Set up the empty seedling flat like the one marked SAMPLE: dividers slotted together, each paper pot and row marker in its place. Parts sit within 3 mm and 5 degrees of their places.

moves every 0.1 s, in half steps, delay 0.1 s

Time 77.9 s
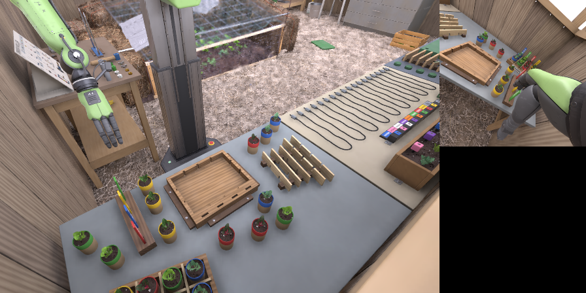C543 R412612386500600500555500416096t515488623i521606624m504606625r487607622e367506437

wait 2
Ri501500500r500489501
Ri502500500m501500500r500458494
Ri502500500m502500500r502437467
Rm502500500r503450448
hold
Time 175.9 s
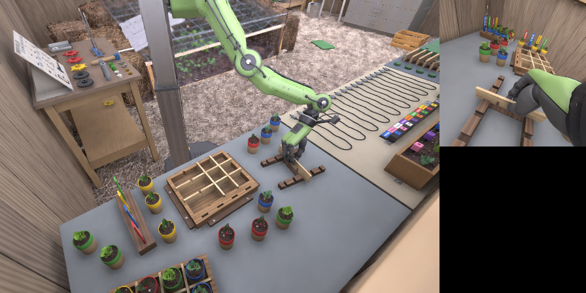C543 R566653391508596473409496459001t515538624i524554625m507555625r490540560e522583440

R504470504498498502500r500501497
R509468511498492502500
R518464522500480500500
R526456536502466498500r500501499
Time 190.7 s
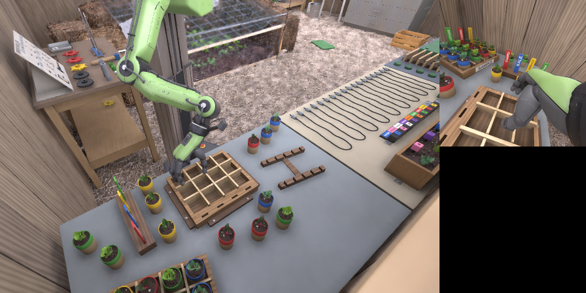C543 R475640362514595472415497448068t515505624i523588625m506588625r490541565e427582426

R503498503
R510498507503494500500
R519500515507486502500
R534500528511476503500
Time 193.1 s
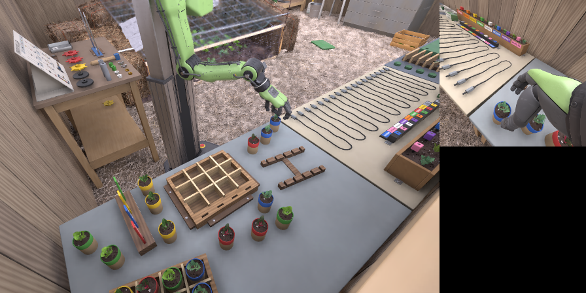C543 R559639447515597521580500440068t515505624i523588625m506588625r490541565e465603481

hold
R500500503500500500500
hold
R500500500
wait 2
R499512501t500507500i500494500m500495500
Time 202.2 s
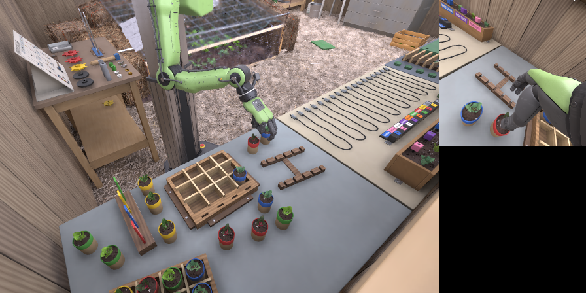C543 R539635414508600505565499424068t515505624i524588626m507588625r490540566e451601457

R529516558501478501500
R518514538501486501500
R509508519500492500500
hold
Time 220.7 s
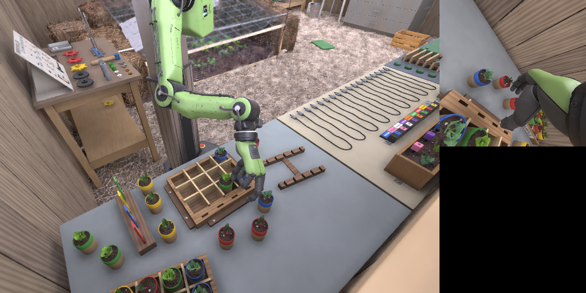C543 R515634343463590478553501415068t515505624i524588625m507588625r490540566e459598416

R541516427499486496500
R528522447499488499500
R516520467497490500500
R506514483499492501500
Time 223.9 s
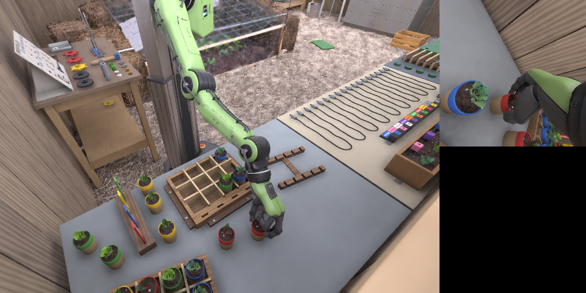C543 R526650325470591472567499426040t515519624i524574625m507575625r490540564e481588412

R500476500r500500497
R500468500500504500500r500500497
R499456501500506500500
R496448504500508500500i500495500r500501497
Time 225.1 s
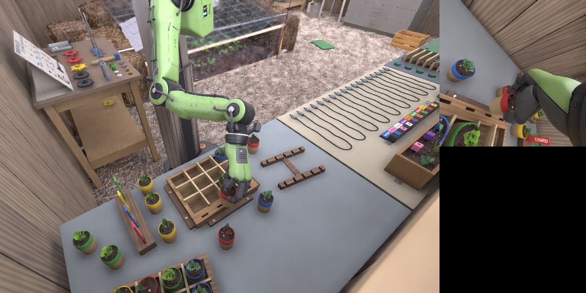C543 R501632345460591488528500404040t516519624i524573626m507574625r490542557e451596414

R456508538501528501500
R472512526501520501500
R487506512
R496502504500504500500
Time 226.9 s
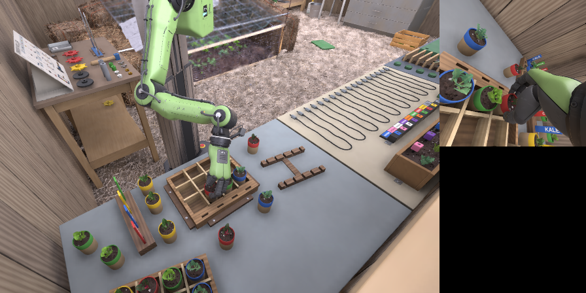C543 R491645355461591489524499403040t516519624i524573626m507574625r490542557e439599419

R501512501500494500500
R501506501
hold
hold
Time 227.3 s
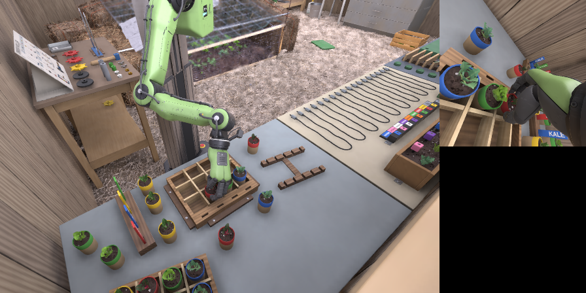C543 R491648355461591488528499404040t516519624i524573626m507574625r490542557e437600420

Rt501506499i499497499m500497499
R500498500t500502500i500499500m500499500
Rt500499500i500501500m500501500
R500496500500502500500t500498500i500502500m500502500
R500492500500504500500t500497500i500503500m500504500
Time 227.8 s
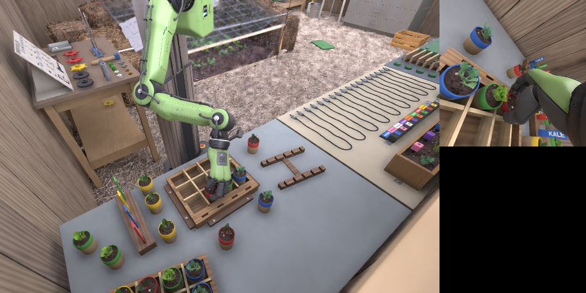C543 R491648355461591488528499404042t516517624i524574626m507575625r490542557e437600420

R500486500500506500500t500496500i500504500m500504500
R500480500500508500500t500489500i500513500m500511500r500499504
R500472500500512500500m500510500r500499505
R496460501500518503500t499493500r500499506
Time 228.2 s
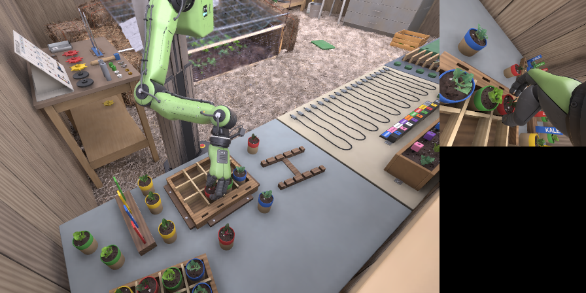C543 R491644355461591490523499403059t516510624i524583626m507583625r490541559e438600419

R497452500501520501500r500499505
R526454493498518489500
R560462486495514474500
R590478480495514459500r500500501
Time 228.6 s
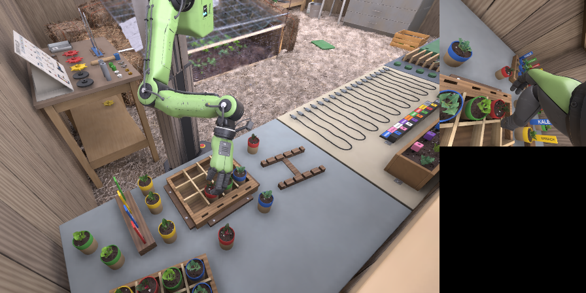C543 R495635354465593494509497400068t515505624i524588626m507588625r490540565e443598416

R607494478495518447500
R607508480498522445500
R601514483499524446500
R583516487501522453500
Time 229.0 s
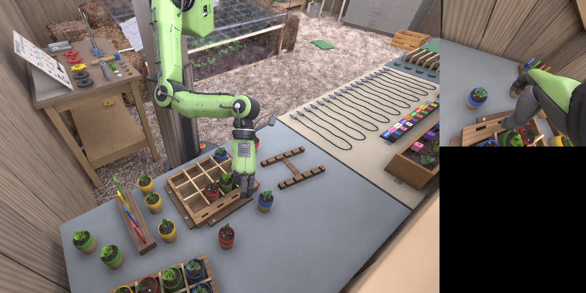C543 R519635349500600494492494400068t515505624i524588626m507588625r490540566e456599417

R564518490502518463500
R543518493502512476500
R526514495502508485500
R511508498500504492500
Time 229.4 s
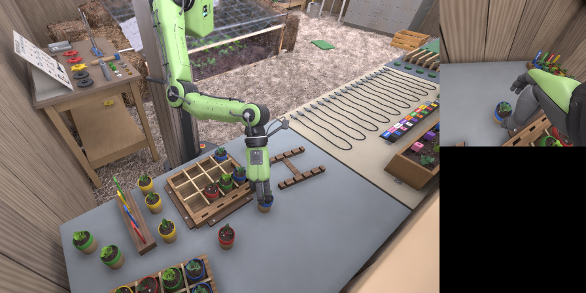C543 R532638347523597495479500402068t515505624i524588626m507588625r490540566e466600419

hold
hold
hold
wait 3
R499512501500498500500t500505500i500495500m500495500
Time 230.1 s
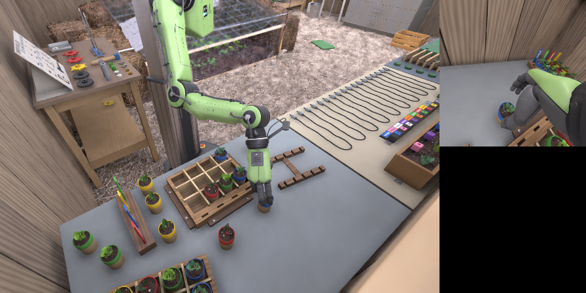C543 R533639347526596494478500402068t515505624i524588626m507588625r490540566e466600419

R498524504500496500500
R500536503500494500500t500505500i500495500m500495500
R500542500500494500500t500503500i499499500
R500540500500494500500t501512499i499495499m499494499r500500498
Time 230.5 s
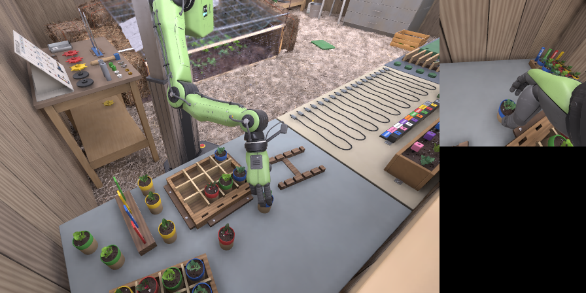C543 R533643347526596495481500402059t515510624i524583626m507583625r490540566e466601420

R499528501500494500500t500503500i500498500m500498500r500500501
R499514501t500499500i501500500m500501500r500500501
R500504500i500502500
Rt500497500i500501500
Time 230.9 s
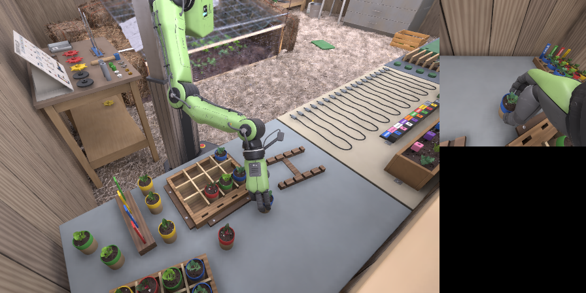C543 R533650348526596496485500401051t515515624i524581625m506580625r490540566e466602422

hold
Rt500505500i500496500m500496500
Ri500495500m500495500
Rt500505500i500495500m500495500
Rt500504500i500495500m500495500
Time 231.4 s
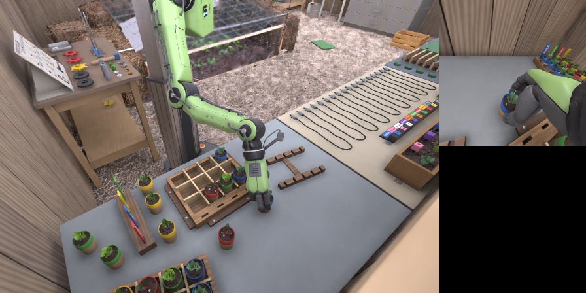C543 R533650347526596496485500401047t515516624i524578625m506578625r490540566e466602422

Rt500504500i500495500m500495500
Ri500495500m500495500
Rt500501500i500499500m499500500
Rt500505499i500499499m500499499r500500499
Rt501509498i499498499m500498499r500500497
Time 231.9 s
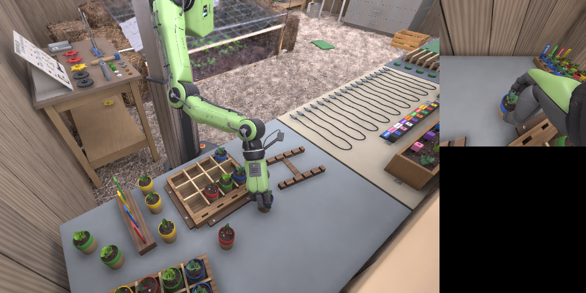C543 R533650347526596496485500401042t515518625i524574625m506574625r490540566e466602422

R500494500t501508499
R500488500500502500500i499495500m500496499r500500497
R501478501500504500500i500495500r500500497
R501470501500504500500t500507499r500500497
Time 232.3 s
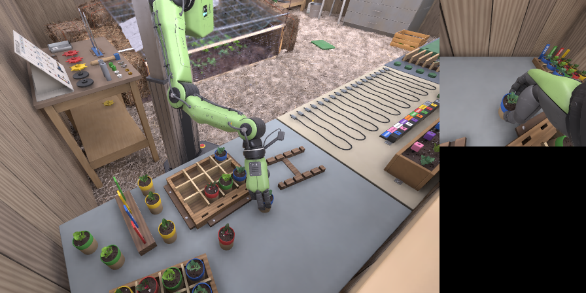C543 R533648347526597496484500401040t515519624i523575625m506574625r490540563e466602421

R501458499500506500500r500500497
R499448501500508500500
R491444522500510500500r500501497
R481444550500512500500
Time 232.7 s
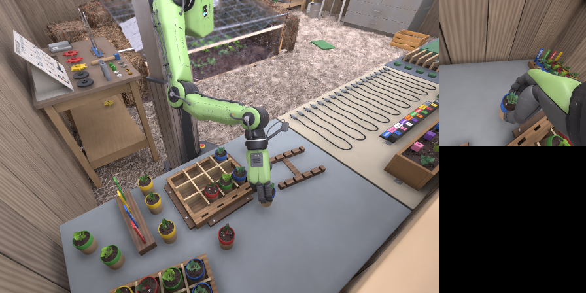C543 R533639348526596494478500402040t515519624i524574625m506574625r490540559e466601420

R469436572500512500500
R458430587500512500500r500501499
R448440600500512500500
R439460605500510500500
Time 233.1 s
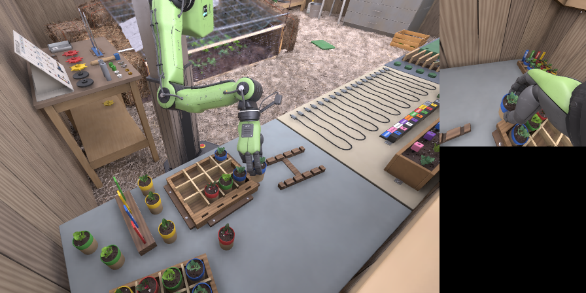C543 R525625364526596491469499405040t515519624i524574625m506574625r490542557e457603421

R435488595500508500500
R437514577501506501500
R444538549504508502500
R457554524504508502500
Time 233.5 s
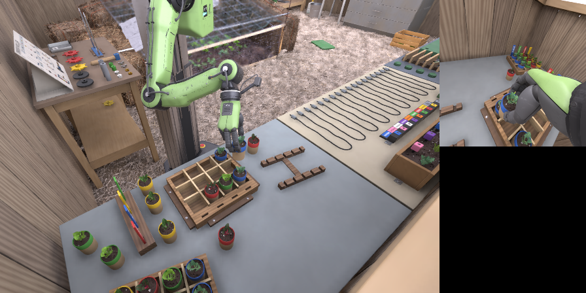C543 R511623382525596488464498407040t515519624i524574625m506574625r490542557e442605424

R473550506503506500500
R485536498503506500500
R494518497
hold
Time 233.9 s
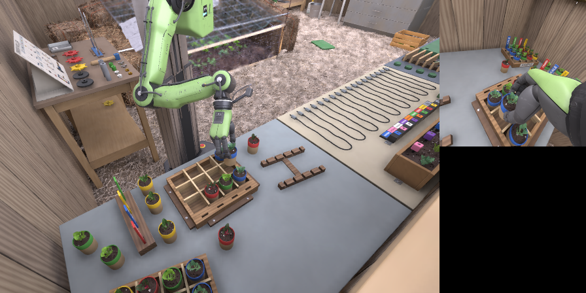C543 R505633383524596489459500409040t515519624i524574625m506574625r490542557e434605427

hold
hold
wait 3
R499506501499498499500
R496516501497496497500
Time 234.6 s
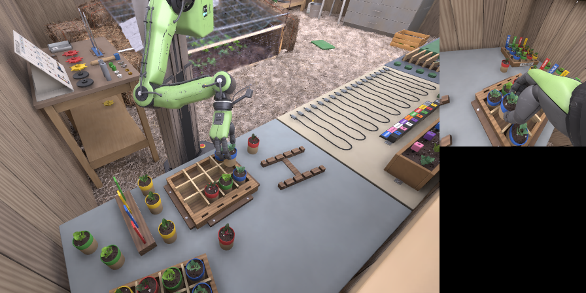C543 R506633383524597489459500409040t515519624i524574625m506574625r490542557e434605428

R496530501499490499500
R499540499500484500500
R501542499500482500500
R500538500500484500500
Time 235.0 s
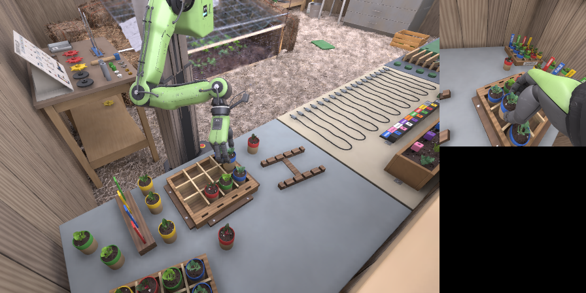C543 R505639383526596491466500406040t515519624i524574625m506574625r490542557e430605429

R500530500500486500500
R500524500499490499500
R500518500499492499500
R501512501500494500500
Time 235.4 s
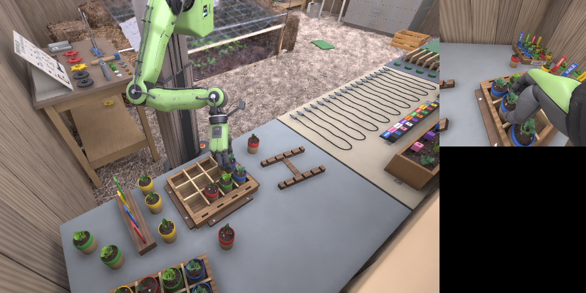C543 R505646383527596493476500403040t515519624i524574625m506574625r490542557e426605431

R501506501
hold
hold
hold
R500498500t500504500i500498500m500498500
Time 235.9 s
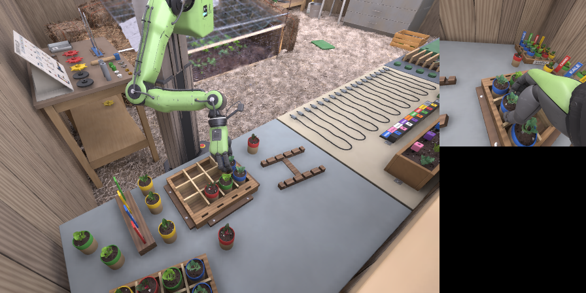C543 R505648383527596494478500402040t515519624i524574625m506574625r490542557e426605432

R500496500500502500500t501500500i500499500m500499500
Rt500499500i500502500m500502500
Rt500497500i500503500m500503500
R500494503500502500500t500497500i500504500m500504500
R500486503500506500500t500493500i500508500m500508500r500499502
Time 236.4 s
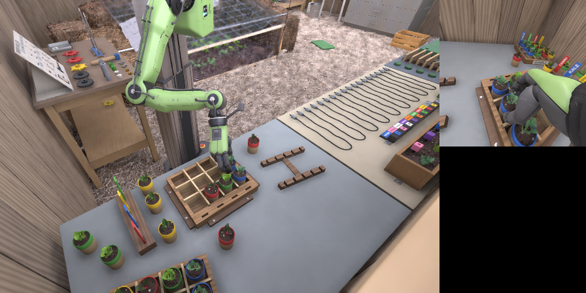C543 R505647383527596494477500403044t515517624i524576626m506576625r490542557e426605432

R500478500500508500500t500489500i500511500m500511500r500499505
R500472500500512500500r500498506
R496460498500522500500m500505500r500499506
R497450497500524500500
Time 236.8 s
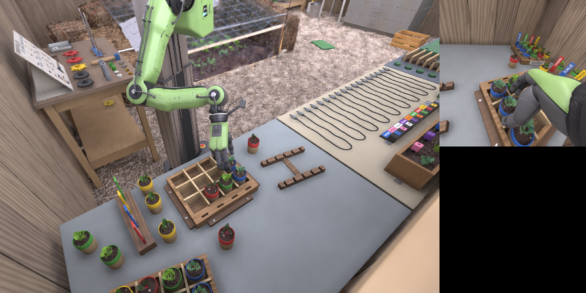C543 R505643383527596492471500404064t515507625i524587626m506586625r490541561e427605430

R518454513498490507500r500500503
R542466537498452513500
R560482559498434513500
R568496574500434508500
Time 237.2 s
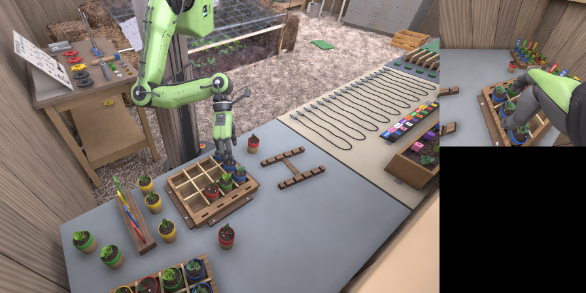C543 R509634387523597493478498402068t515505624i524588626m506588625r490540566e432606429

R570508582503438506500
R569514584503442503500
R559516573501452501500
R547518560501462501500
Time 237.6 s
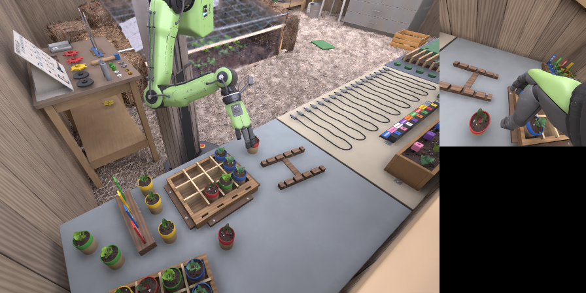C543 R523635404519598503525499403068t515505624i524588626m506588625r490540566e439614441

R532518544501474501500
R520516528501484501500
R509510513
hold
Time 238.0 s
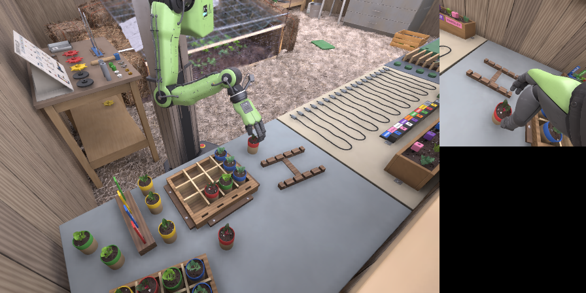C543 R531638413516598508545499411068t515505624i524588626m506588625r490540566e445619450

R501502501500500500500
hold
hold
R500498500
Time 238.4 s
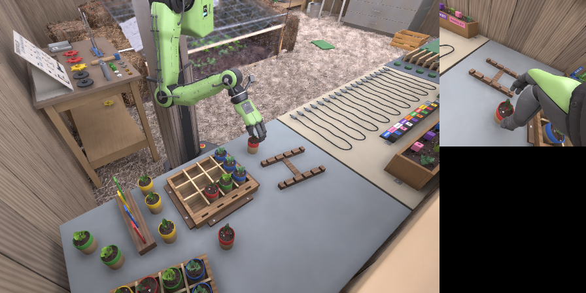C543 R531639414516598508546500411068t515505624i524588626m506588625r490540566e445619451

hold
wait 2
R499512501500498500500t500505500i500496500m500495500
R497524503
R497536503500496500500i500496500m500495500
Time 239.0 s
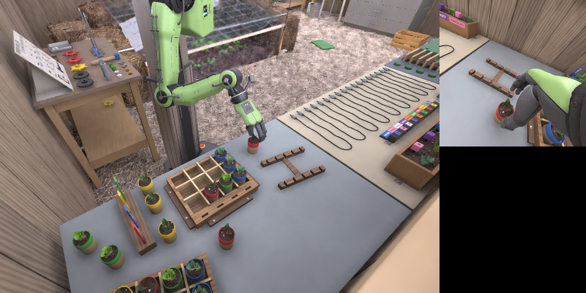C543 R531640414516598508546500411066t515506624i524587626m506587625r490540566e445619451

R500544500500494500500t500502500i499499500m500499500
R500540500t500511499i499495499m500495499r500500498
R500528500500498500500t500503500i500499500m500498500r499500500
R500514500500498500500t500511499i500494500m500494499r500500498
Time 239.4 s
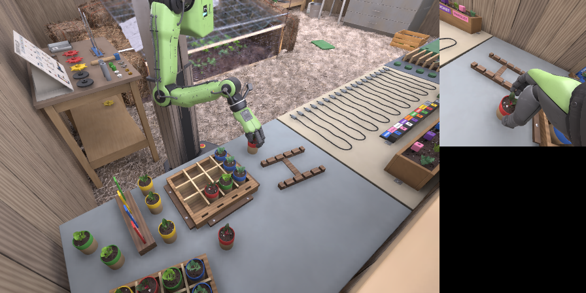C543 R531648414515598509549500413055t515512624i523583625m506582625r490540566e442619454

Rt500496500i500501500m500502500r500500501
R500500500
Ri500502500m500503501
Rt500504500i500495500m500496501
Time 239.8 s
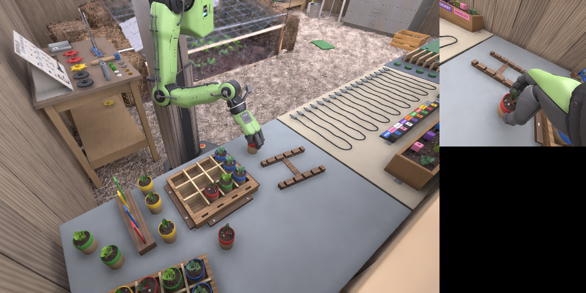C543 R531650414515598509550500413052t515514624i523581625m506581625r490540565e442619454

Ri500495500
Ri500495500m500495500
Rt500504500i500495500m500495500
Rt500503500m500495500
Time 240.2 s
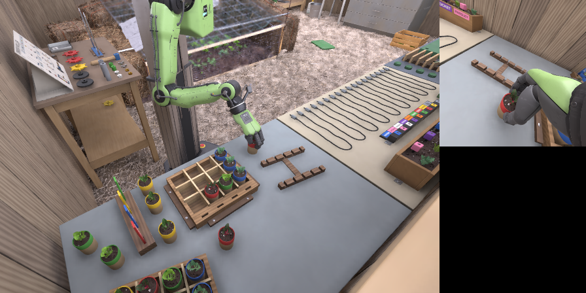C543 R531650414515598509550500413044t515518624i523577625m506577625r490540566e442619454

Rt500499500i500499500m500495500
Rt500503500i500499500m500499499
Rt500508499i500498500m500498499r500500497
Rt500510499i500497500
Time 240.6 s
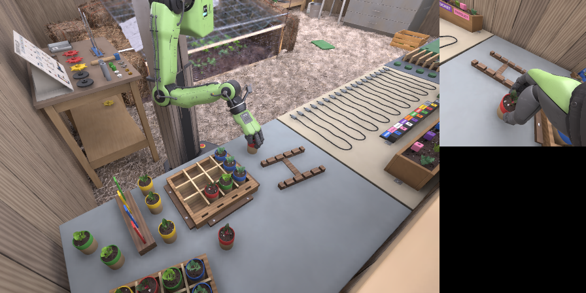C543 R531650414515598509550500413042t515517624i524574625m506574625r490540566e442619454

R500494500i500496499m500496499r500500497
R500486500500502500500i500495499m500495499r500500497
R501476501
R501468501500502500500t501508499r500500497
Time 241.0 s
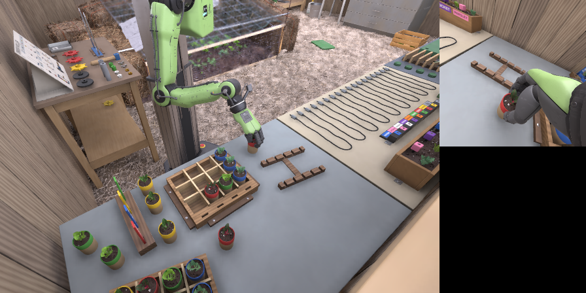C543 R531648414515598509549500413040t515519624i524574625m506574625r490540561e442619454

R500458500500504500500
R497448497500508500500r500501497
R488438475500520500500
R478434455500532500500
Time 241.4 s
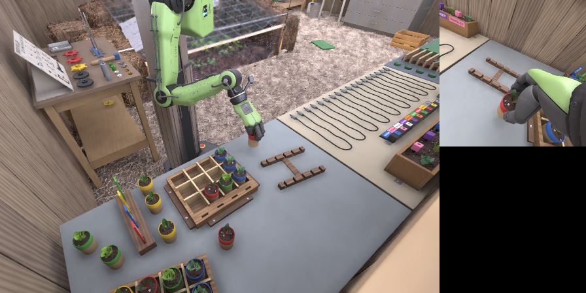C543 R530638413516598508544500410040t515519624i524574625m506574625r490541558e444619451

R477436451501536501500r500501499
R478444458501534501500
R483456470500526500500
R490470480499516501500
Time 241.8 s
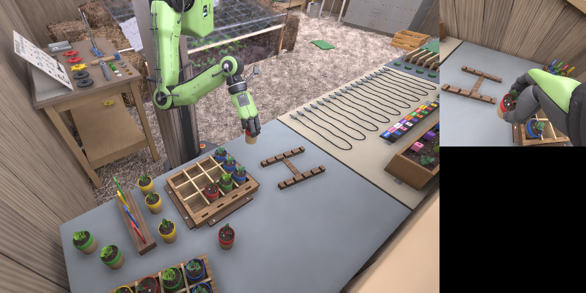C543 R525625404517598504520500402040t515519624i524574625m506574625r490542557e447615439

R493486490499508501500
hold
hold
hold
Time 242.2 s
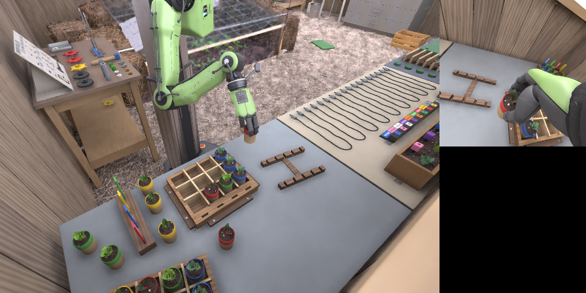C543 R524622402517598503515500401040t515519624i524574625m506574625r490542557e449613436

B500500499
B500500490
R500498500500500500500 B500500475
B500500457
R497500500 B500500444
